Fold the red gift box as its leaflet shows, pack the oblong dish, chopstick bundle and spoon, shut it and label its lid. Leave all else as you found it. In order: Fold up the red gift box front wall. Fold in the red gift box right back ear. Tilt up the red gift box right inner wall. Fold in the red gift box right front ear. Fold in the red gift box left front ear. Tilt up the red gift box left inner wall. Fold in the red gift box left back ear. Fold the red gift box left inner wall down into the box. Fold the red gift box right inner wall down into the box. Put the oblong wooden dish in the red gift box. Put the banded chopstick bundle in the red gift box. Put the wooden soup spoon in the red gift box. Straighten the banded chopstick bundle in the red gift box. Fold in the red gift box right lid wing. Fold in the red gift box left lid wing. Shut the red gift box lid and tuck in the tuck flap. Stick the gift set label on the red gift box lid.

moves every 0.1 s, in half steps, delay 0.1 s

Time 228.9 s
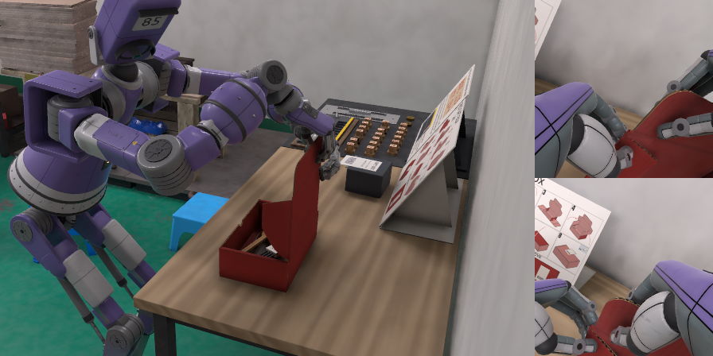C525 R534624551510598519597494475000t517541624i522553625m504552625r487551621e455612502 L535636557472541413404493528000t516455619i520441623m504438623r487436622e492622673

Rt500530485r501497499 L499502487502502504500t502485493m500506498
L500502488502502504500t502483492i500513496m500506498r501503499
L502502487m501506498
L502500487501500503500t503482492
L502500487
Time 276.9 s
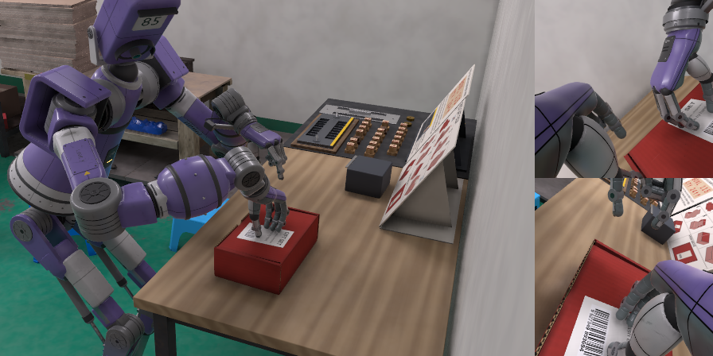C525 R504665533500600500555500583026t515526624i521567625m504568625r487568622e427627482 L508646567530592473433540563028t515483624i515423626m507456574r490460566e477662652

R488484504t501505499i500498500m500499500 L539482566516528515500
R467480514t501508498i500496499m500498499 L535482561515526514500
R448490521500500500500t500499500i500500501m500500501 L528484552514524511500
R461512515i500502501m500501501 L516490530507514507500
R487528506 L506498509
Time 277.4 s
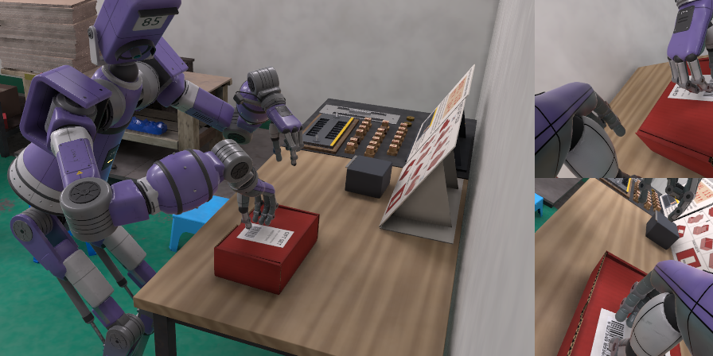C525 R497662537500600500555500583021t515530623i521566625m504567625r487568622e423626480 L518641584512598482448522583034t515487624i515420626m507456574r490460566e483651665

R500524500 L502502501502500501500
R500510500
L500500500500500500500
L501502498
Rt500499501i500502500
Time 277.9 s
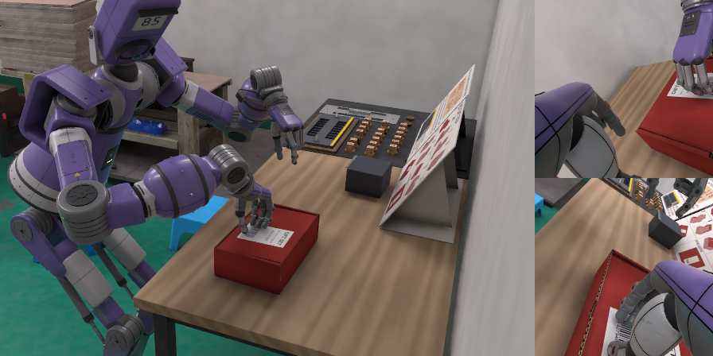C525 R496665537501600500555499583024t515527624i521566625m504566625r487568622e421628480 L518641585511598482449521583034t515487624i515420626m507456574r490460566e483650665

hold
Rt500498501
Rm500502500
R501504498t500495500i500502500m499504500r500503500
R501480498t500488500i500509500m499511500r500508500
R499452494t500481500i500515500m500515500r500511500
R495442475502506497500t500489500i500511500m500511500r500510500
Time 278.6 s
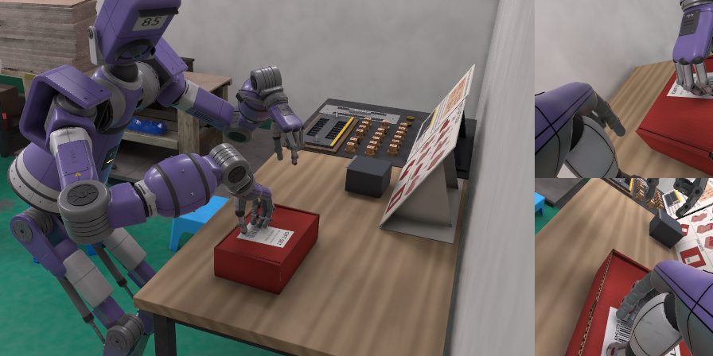C525 R496664537500600500555500584034t515523624i521571625m503572625r487571622e422627480 L518642585511598482448521583034t515487624i515420626m507456574r490460566e483650665

R489450450505512496500t500496500i500504500m501503500
R484460423508518495500t500501500
R477464404509524494500i500499500
R470468407510526492500m500499500e411468476
R465468415509526494500
